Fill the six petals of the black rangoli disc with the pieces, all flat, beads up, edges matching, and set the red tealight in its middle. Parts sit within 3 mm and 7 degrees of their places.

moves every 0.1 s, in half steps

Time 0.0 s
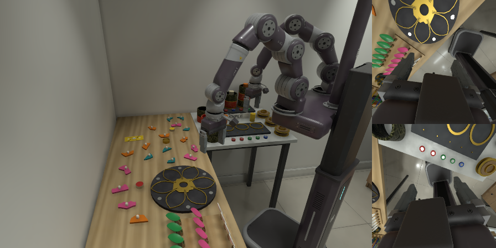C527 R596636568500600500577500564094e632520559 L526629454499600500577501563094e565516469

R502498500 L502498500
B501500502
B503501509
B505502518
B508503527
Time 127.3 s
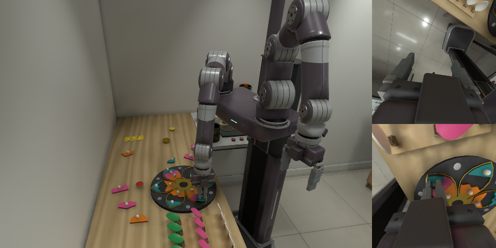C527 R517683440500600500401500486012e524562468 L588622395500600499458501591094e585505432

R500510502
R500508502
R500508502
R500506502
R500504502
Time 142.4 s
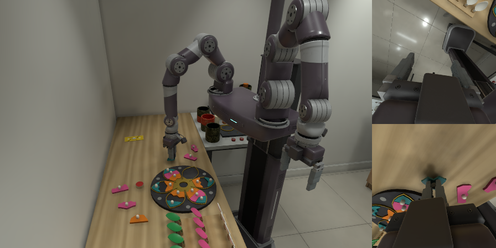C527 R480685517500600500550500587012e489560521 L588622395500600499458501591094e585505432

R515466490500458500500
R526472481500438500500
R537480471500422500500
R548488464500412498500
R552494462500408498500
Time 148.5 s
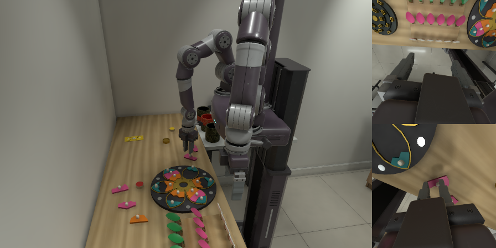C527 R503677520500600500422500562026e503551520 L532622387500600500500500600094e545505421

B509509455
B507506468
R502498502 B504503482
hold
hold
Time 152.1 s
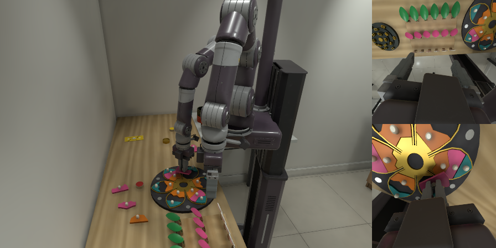C527 R496679478500600501416500555012e510555492 L519622388500600499510501599094e535505422

R476502378498486500500
R476502384498488500500
R477500394498488500500
R482500414498490500500
R486500431498492500500
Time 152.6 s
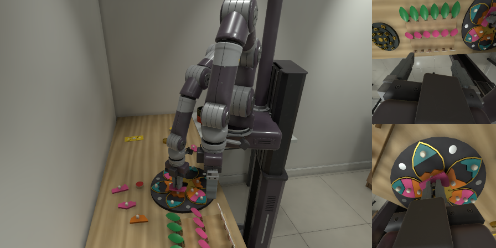C527 R490679449500600501411500545012e513564480 L519622388500600499510501599094e535505422

R491500455
R495500472498498500500
R499502488498498500500
R500506498
R500506502
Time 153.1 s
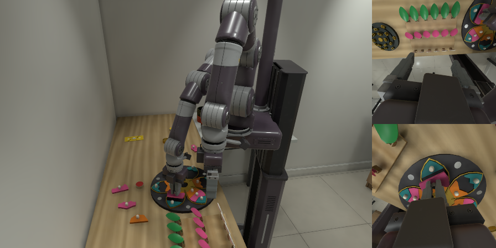C527 R488680442500600500410500543012e513568477 L519622388500600499510501599094e535505422

hold
hold
R498506502
R496512502500502500500
R498514502
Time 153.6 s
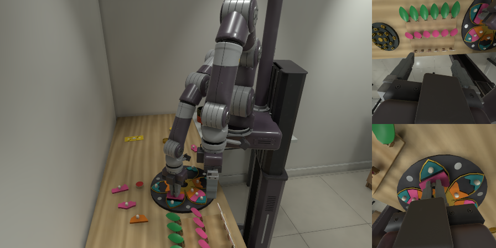C527 R488682442500600500410500543012e513570477 L519622388500600500510501599094e535505422

R500512502
R500510502
R500508502
R500506502
R502506502
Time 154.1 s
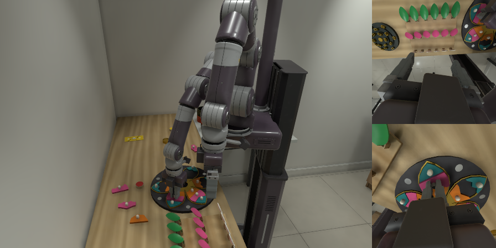C527 R488685442500600500410500544012e512573477 L519622388500600500510501599094e535505422

R502506502
R502506502
R500504502
R500504502
hold
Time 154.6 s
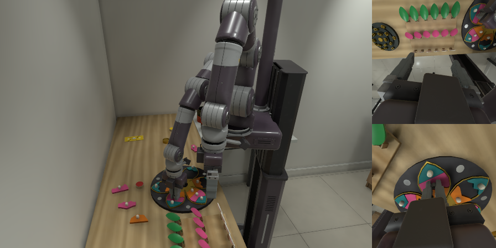C527 R488687442500600500410500544012e512575477 L519622388500600499510501599094e535505422

hold
R500498502
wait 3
R500498502500500500510
R500498502500500500507
hold
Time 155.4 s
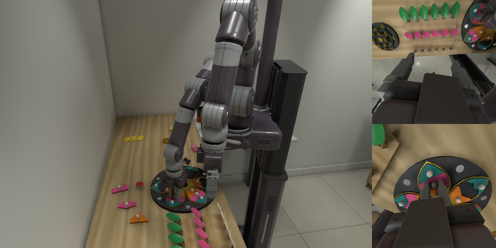C527 R488687442500600500410500544022e512574477 L519622388500600500510501599094e535505422

hold
R502494502
R502484502
R503474508500502500500
R505470528500506500500
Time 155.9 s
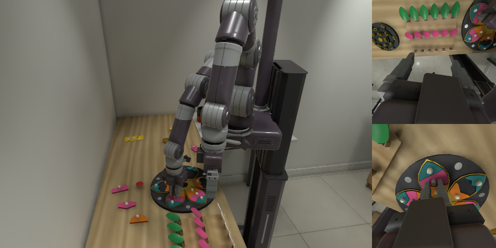C527 R488683443500600500411500545019e512571477 L519622388500600500510500599094e535505422

R510472551500512500507
R516480583500520500500
R521490608500526500500
R523496624500530500500
R523498630502532500500
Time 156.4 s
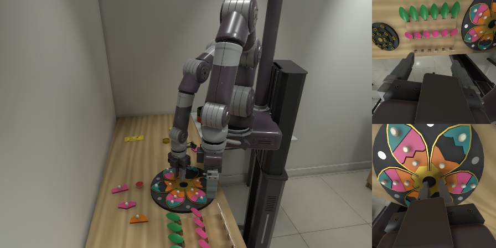C527 R492680469500600499422501563026e511559487 L519622388500600500510500599094e535505422

R525498628502532500500
R525498628502530500500
R525498630502530500500e486486572
R525498628502532500500e500492589 Le500500498
R525500628500532500500e488494588 Le500500500
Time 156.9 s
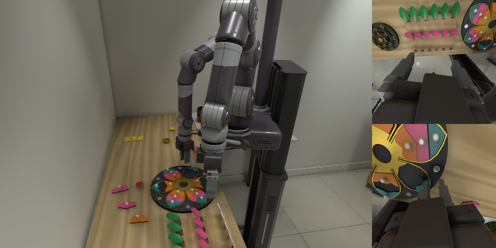C527 R499679503500600500444500583026e507553506 L519622388500600500510500599094e535505422

R525500630500530500500e472496590 Le500500502
R523500626500530498500
R523500626502532500500
R524500622502530500500
R521498608502526500500
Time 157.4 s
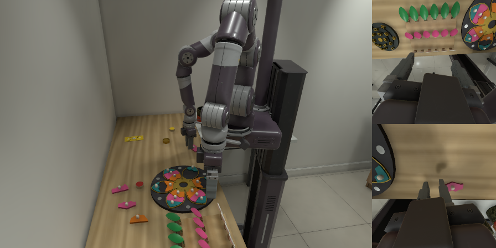C527 R505679536500600498468502595026e502553534 L519622388500600500510500599094e535506422

R516498589504522500500
R512500567504516500500
R509500545502510500500
R505500526502506500500
hold
